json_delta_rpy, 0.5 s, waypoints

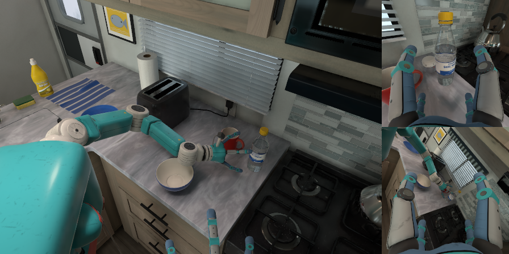R 411 -124 367, 7 97 -22, 100 -7 1, 126, tips 0 -73 123, 72 0 123, 0 72 123, -72 0 123. L 620 328 119, 96 16 -22, 27 -67 69, 126, tips 0 73 123, 73 0 123, 0 -73 123, -73 0 123. Camera 348 -320 819, 9 76 -65, 99 -11 1

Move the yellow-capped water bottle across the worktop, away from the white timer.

{"right": {"position": {"x": 0.5, "y": -0.3, "z": -0.1}}, "left": {"position": {"x": 67.1, "y": 11.1, "z": -21.7}, "rotation": {"roll": 0.4, "pitch": -0.5, "yaw": 0.0}, "grip": 0.78, "thumb": {"thumb_x": 0.0, "thumb_y": -16.9, "thumb_z": 0.4}, "index": {"index_x": -20.0, "index_y": 0.0, "index_z": 0.5}, "middle": {"middle_x": 0.0, "middle_y": 20.0, "middle_z": 0.5}, "ring": {"ring_x": 20.0, "ring_y": 0.0, "ring_z": 0.5}}}
